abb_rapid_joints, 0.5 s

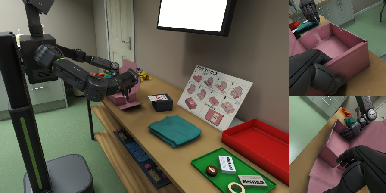R joints 49 56 -60 97 99 -62 -54, 482 -198 853, 1 4 -100, 15 99 4, 65, tips 13 1 105, 18 78 105, 3 78 105, -11 78 102, -23 78 91. L joints 64 28 -86 56 121 -73 -70, 505 114 781, -34 -3 -94, 3 100 -4, 2, tips 16 -33 103, 18 -49 105, 4 -48 104, -11 -47 101, -23 -47 91. Torso joints 703. Base. Camera -6 -1306 1379, 45 80 -40, 87 -49 0
T_ROB_R: MoveAbsJ [49.3,56.0,-59.9,97.4,98.6,-61.6,-53.7], vmax, fine, tool0;
T_ROB_R: g_MoveTo 64.7;
T_ROB_R: Set_thumb [12.7,0.8,104.7];
T_ROB_R: Set_index [17.8,78.2,105.5];
T_ROB_R: Set_middle [3.1,77.9,105.2];
T_ROB_R: Set_ring [-10.6,78.4,102.1];
T_ROB_R: Set_little [-22.9,78.1,90.6];
T_ROB_L: MoveAbsJ [64.3,27.9,-85.8,56.3,121.2,-72.7,-70.3], vmax, fine, tool0;
T_ROB_L: g_MoveTo 2.5;
T_ROB_L: Set_thumb [16.2,-33.1,102.5];
T_ROB_L: Set_index [17.6,-48.5,104.8];
T_ROB_L: Set_middle [4.5,-47.8,104.4];
T_ROB_L: Set_ring [-10.7,-46.8,101.4];
T_ROB_L: Set_little [-22.7,-47.1,91.4];
Set_torso [703.2];
Set_base [0.0,0.0,0.0];

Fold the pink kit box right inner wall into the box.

T_ROB_R: MoveAbsJ [50.0,45.8,-64.7,93.7,89.6,-60.0,-48.6], vmax, fine, tool0;
T_ROB_R: g_MoveTo 64.9;
T_ROB_R: Set_thumb [12.9,0.9,105.1];
T_ROB_R: Set_index [17.8,78.3,105.5];
T_ROB_R: Set_middle [3.1,78.1,105.2];
T_ROB_R: Set_ring [-10.5,78.5,102.1];
T_ROB_R: Set_little [-23.2,79.4,90.0];
T_ROB_L: MoveAbsJ [64.0,27.6,-86.0,55.7,121.1,-72.8,-70.2], vmax, fine, tool0;
T_ROB_L: g_MoveTo 0.5;
T_ROB_L: Set_thumb [19.7,-69.7,76.7];
T_ROB_L: Set_index [16.2,-24.9,92.4];
T_ROB_L: Set_middle [4.3,-36.8,98.9];
T_ROB_L: Set_ring [-10.1,-42.4,99.4];
T_ROB_L: Set_little [-22.5,-47.4,90.6];
Set_base [0.0,0.1,0.0];
